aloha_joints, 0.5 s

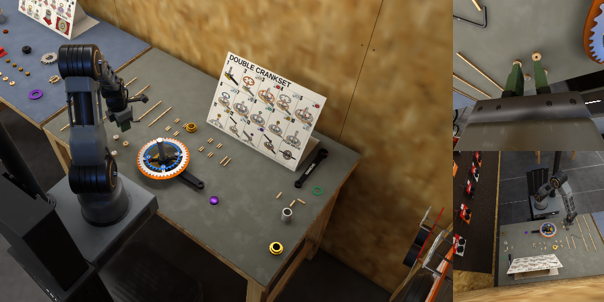R joints -37 27 123 -1 30 54, 359 223 90, 0 -1 -100, -29 -96 1, 22. Torso joints 584. Base. Camera -302 -723 1273, 51 36 -78, 58 -82 0
[-0.644, 0.470, 2.147, -0.013, 0.527, 0.947, 0.23, 0.584, 0.000, 0.000, 0.000]

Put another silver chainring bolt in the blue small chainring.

[-0.733, 0.626, 2.052, -0.005, 0.460, 0.780, 0.23, 0.584, 0.000, 0.000, 0.000]
